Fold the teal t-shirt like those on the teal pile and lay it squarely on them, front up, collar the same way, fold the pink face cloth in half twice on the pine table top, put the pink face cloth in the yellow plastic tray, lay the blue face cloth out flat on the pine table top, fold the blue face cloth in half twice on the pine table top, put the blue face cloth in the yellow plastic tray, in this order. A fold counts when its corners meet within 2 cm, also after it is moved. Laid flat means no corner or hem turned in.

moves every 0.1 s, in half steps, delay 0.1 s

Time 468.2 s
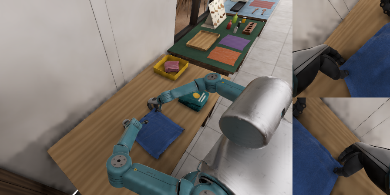C549 R497726418500600500422500562032t515523624i521570626m504570625e587657412 L456726377500600499569500428031t515476624i521431625m504430625e466648292

hold
Lt501499501
hold
Rt500502501i500497500m500497500 Lt501499501i500502500m500502500
Rt500504501i500494500m500495500 L500506500t501495500i500504500m500505500
Rt500504500 Lt501494500
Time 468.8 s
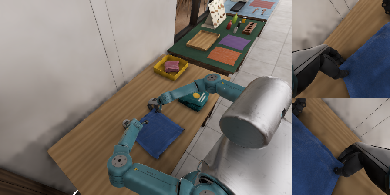C549 R497727418500600500422500563030t515524624i521570626m504570625e587658412 L456726377500600500570500428031t514476624i521431625m504431625e466649292

Rt501506500i500494500m500495500 Li500504500m500505500
R499504501t501506500i500494500m500495500 L500506500t501494500i500504500m500505500
Ri500494500m500495500 Lt501494500i500504500m500505500
Rt500506500i500494500m500495500 Lt501494499i500504500m500505500
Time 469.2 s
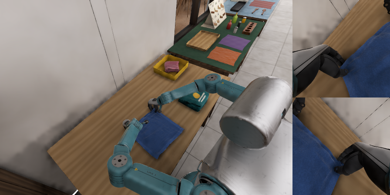C549 R498726418500600500422500563019t515528625i521562626m504563625e587658412 L456726377500600499570500428021t514472625i521436625m504437625e466649292

Rt500507500i500494500m500495500 Lt501498499i500505500m500505500
Rt500507499i500494500m500495500 Li500505500m500505500
Rt500508499i500493499m500495500 Li500506500m500505500
Rt500508499i500493499m500494500 Li500506500m500505500
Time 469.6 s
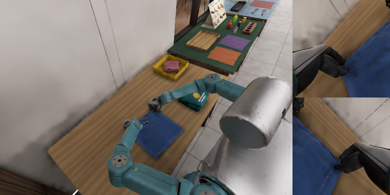C549 R497726418500600500422500563008t515533625i521556626m504557625e587658412 L456726377500600500570500428014t515470624i521440626m504443625e466649292

Ri500493499m500494500 Lt501500500i500506500m500505500
Rt500501499i500493498m500494499 Li500506500m500505500
Rt500505499i500496499m501498499 Li500507499m500505500
Rt501511497i499494498m501497498 Lm500503499
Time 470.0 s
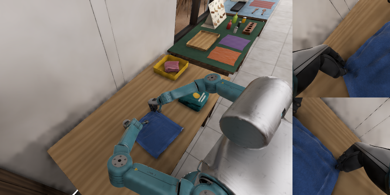C549 R497726418499600500422499563002t515535626i521551626m503552626e587658412 L456726377500600500570500428008t515470624i521446626m504449626e466649292

Rt501516496i499492497m501496498 Lt501494499i499505498
Rt501518494i499489496m500495497 Lt501489498i499507497m500502498
Lt502486497i499507497m500503499
Lm500503499
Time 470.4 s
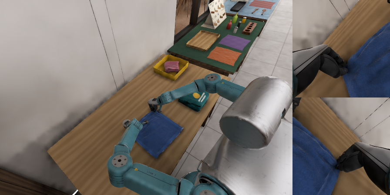C549 R497726418499600500422499563001t515536625i522552626m504552626e587658412 L456726377500600500570500428002t515469624i521452625m504452625e466649292

Li499507497
Lt501488497i499508497m501504498
hold
Li500509497
R500502500 L500502500
R501490499 L501490499
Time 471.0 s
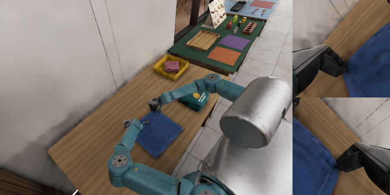C549 R497726418499600500422499563000t515536625i522551626m504552625e587658412 L456726377500600500570500428000t515467624i521451625m505453625e466649292

R504474496 L504474496t501487497i499508497m500504499e494478492
R507462496 L504464493e494472492
R507462496 L506464494t501487496
R503478497 L503476497t502486496i498508497m500504498
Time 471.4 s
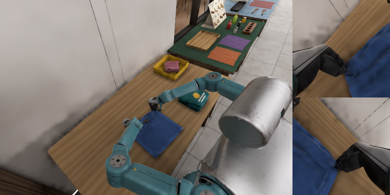C549 R498722417499600500422499563000t515536625i522551626m504552625e588656413 L457722376500600500570500428000t515467625i522453624m505454625e465646291

hold
hold
hold
hold
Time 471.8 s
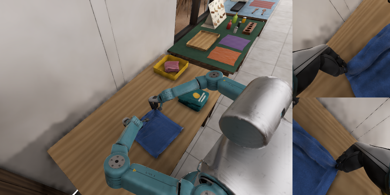C549 R499719417499600500422500563000t515536625i522551626m504552625e589655414 L457719375500600500570500428000t514467625i522454624m504455625e465644290

R500500500
R500498500 L500500500
R503490497 L503490497
R506480494 L508478494
R511472491 L511470491
R514468488 L511468488
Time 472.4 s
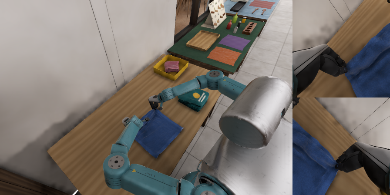C549 R499717416500600500422499563000t515536625i522551626m504552625e589654414 L458716375500600500570500428000t514467625i522454624m504455625e465643289

R517464486 L517466486501500501500
R519464483 L522464483
R526464478501500501500e519476512 L525464477
R531464474 L529466473t502486496e495474482
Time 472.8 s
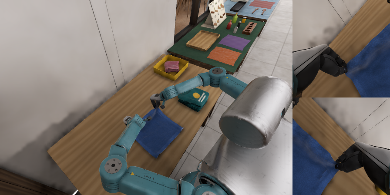C549 R503709413499600500422499563000t515536625i522551626m504552625e593650417 L462709372499600501570501428000t514467625i522454624m504455625e463639286

R535468470 L535468470500500500500
R538472467500500500500 L539470468501502501500
R542476462501500501500 L543476464
R543480461 L545482460501500501500
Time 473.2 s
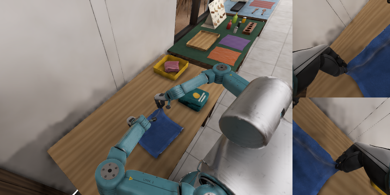C549 R510702407498600501422498563000t515536625i522551626m504552625e598646419 L469702366498600501569502428000t514467625i522454624m504455625e462634281

R546490458501500501500 L546490458e497490480
R546498458 L547498460501500501500e498494487
R547506460500500500500 L547506460e498502490
R546512461 L547512460e500508497
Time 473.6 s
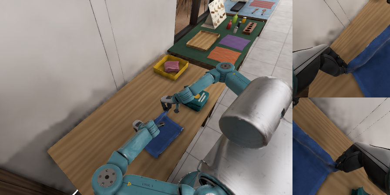C549 R520700398497600503422496563000t515536625i522551626m504552625e603646421 L479700357497600503569504428000t514467625i522454624m504455625e462633276

R543520461501500501500 L545518462500502503500
R540526464e510514501 L540524464
R536530468e507514498 L536530468
R532532473500500500500e507520498 L533534471500500500500
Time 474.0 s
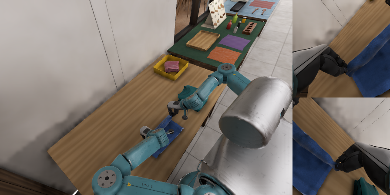C549 R529703390496600503422494563000t515536625i522551626m504552625e606648421 L488703349495600503568506427000t514467625i522454624m504455625e461636276

R528536477e504524499 L528536477
R522536480501500501500 L524534481
R517534483 L518534484500500500500
R514532486 L515532487
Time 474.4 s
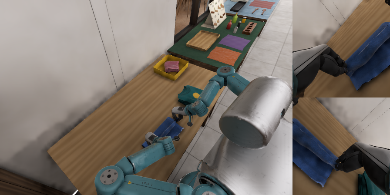C549 R535711385495600504422494563000t515536625i522551626m504552625e607653421 L494711343495600503568506427000t514467625i522454624m504455625e461641278

R511530491 L513530490
R508526494 L510526493
R504514496 L504516496501500501500
hold
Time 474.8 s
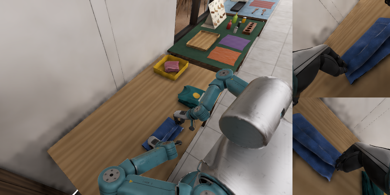C549 R538717383495600504422493563000t515536625i522551626m504552625e607658420 L497717341495600504568506427000t514467625i522454624m504455625e462646279

hold
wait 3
R499500501
hold
hold
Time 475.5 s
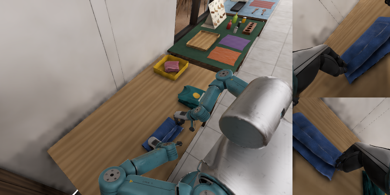C549 R538718382495600504422493563000t515536625i522551626m504552625e607658420 L497718341494600504568507427000t514467625i522454624m504455625e462647279

hold
R501502499499500499500t501514495i498493497m501497498 L501502499497500497500t502488496i499504498m500500499
R503502497496498496500t500503498i499504500m500506500 L503504497496500493500t502498499i500492502m500489501
R506504497496498493500t500490499i500515501m500511499 L504502496496500493500t501508500i500480502m500478501
R506502497496500493500t500486499i499520501m500516500 L506502494496502493500t501512500i501475502m500476501
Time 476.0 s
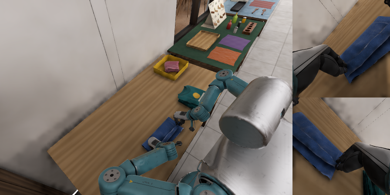C549 R538718382496600503422495562002t515535625i521550626m504553625e607658420 L498718341496600503568504427000t514467624i521454624m504452625e462647278

R507502496496500493500t500486500i499519499m500513500 L506502494494502494500i499479499m500484500e499490499
R507502493494498494500t500492500m500510500 L504502493494502494500i499489499m500492500e499492496
R508502494494498494500i500505499m500505500 L504502493496502493500e498492493
R508500494496498493500 L506500491496502493500
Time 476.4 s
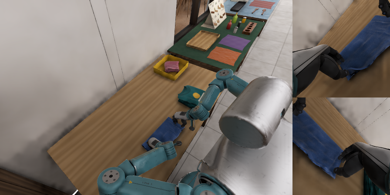C549 R540718381501600499421501562033t515522624i521571626m504569625e608658420 L499718339501600499568499426034t515478624i521429625m504429626e462646277

R511498494494498492500 L508498489496502493500
R513498493493496493500 L507498487496502493500
R515498493494496494500t500501500i500499500 L507498484496504490500
R517498494494496494500e511486505 L508498483497504492500
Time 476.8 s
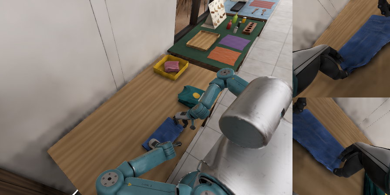C549 R542718380506600495420508560036t515521624i521573625m504572625e609657420 L500718337506600496566493425036t515479624i521428625m504428626e461644275

R517496497493496496500 L505496483498504493500
R516496501494494497500 L498496484497506494500
R514494505494494497500 L494494486500508494500
R513490510496492499500 L490492485501508496500
